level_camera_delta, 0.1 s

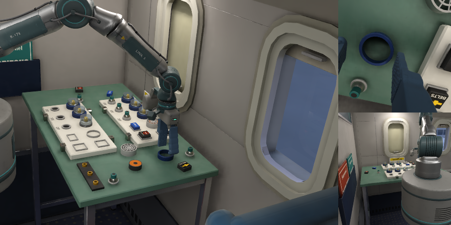R 44 716 1311, 0 100 0, -48 0 88, 69. Base. Camera 755, 4 41 91, 100 -9 0

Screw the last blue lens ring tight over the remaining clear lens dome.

R499504498 B500500500
